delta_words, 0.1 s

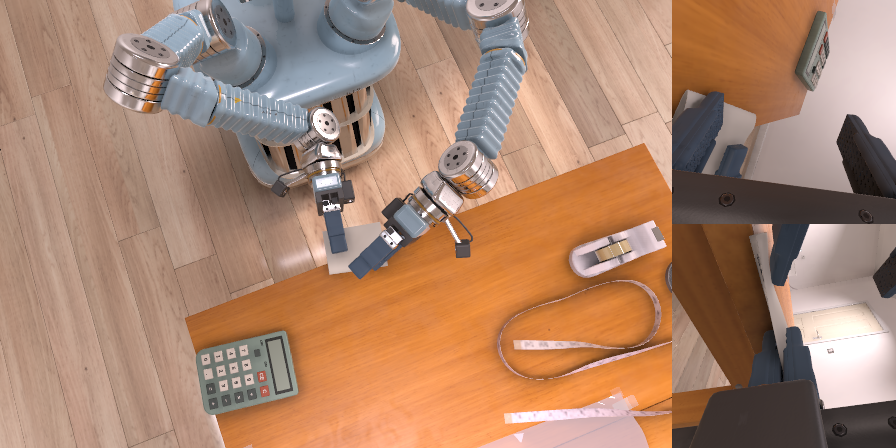R 2 950 185, 19 0 -98, 0 -100 0, 6. L 50 896 144, -69 40 -60, -30 -92 -27, 93. Camera 1704, 0 97 23, 100 0 0

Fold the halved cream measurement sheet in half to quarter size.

R up 3 near 1 tipnear 1 tipleft 5 close 6 L down 3 tipaway 0 open 1
